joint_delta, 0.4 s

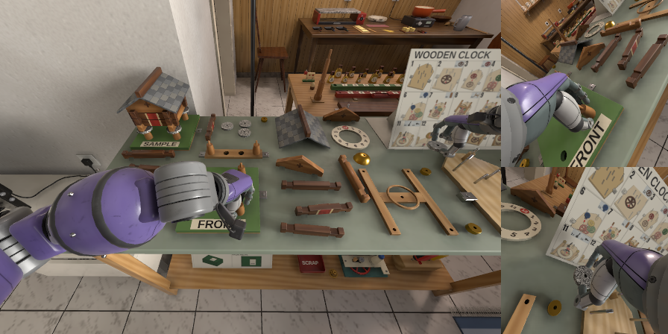R joints 78 53 -16 55 52 -65 -6, 606 -563 61, 0 -1 -100, 97 -24 0, 26, tips 16 18 107, 17 75 108, 6 45 62, -10 43 56. L joints 79 38 -67 135 31 -87 53, 416 27 40, 3 1 -100, -88 48 -2, 30, tips 14 -24 124, 24 -69 126, 6 -69 125, -10 -40 66. Torso joints 363. Base. Head 0 48. Camera 185 0 440, 67 0 -74, 0 -100 0

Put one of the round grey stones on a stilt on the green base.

R403548509700533460600485t500506499i501495498m500500500r499500500 L576473543491591446495502t501501500i500499499m500499500r500500499 T501 B500500500
